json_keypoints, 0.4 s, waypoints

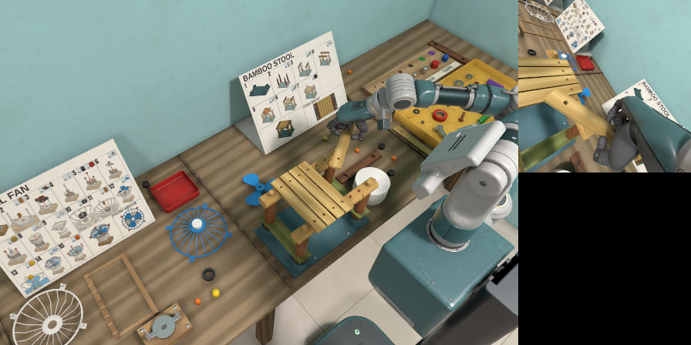R 454 -180 270, 0 -1 -100, 85 53 0, 14, tips 17 26 106, 17 67 107, 6 43 70, -10 40 63, -20 38 55. Base. Camera -37 526 1181, 48 -38 -80, -62 -79 0
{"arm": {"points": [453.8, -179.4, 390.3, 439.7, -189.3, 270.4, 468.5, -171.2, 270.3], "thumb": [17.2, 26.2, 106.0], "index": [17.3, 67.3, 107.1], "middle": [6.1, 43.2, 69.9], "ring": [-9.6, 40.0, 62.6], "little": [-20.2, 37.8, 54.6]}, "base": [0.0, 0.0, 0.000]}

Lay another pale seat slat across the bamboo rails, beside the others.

{"arm": {"points": [427.1, -128.6, 383.3, 424.1, -131.3, 262.9, 434.6, -114.3, 263.9], "thumb": [17.0, 28.8, 104.6], "index": [17.9, 63.0, 105.2], "middle": [6.0, 43.2, 69.8], "ring": [-9.8, 40.1, 62.7], "little": [-19.6, 37.7, 54.3]}}
